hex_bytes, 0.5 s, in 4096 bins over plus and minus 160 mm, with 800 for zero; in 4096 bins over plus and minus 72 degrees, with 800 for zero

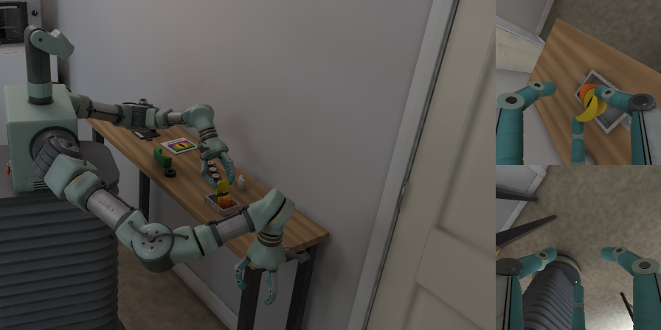R 130 878 1052, -2 100 3, -60 2 -80, 70, tips 0 -43 147, 38 22 147, -37 22 147. L 20 875 1570, 42 72 -56, -91 31 -27, 58, tips 0 34 147, 38 -21 147, -29 -18 146. Base. Camera 971, 5 46 89, 99 -11 0

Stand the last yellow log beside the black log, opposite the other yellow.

80080080080080080081180080080080080080080080080070288096D7F4803809B21800800800800800800800800800800800800
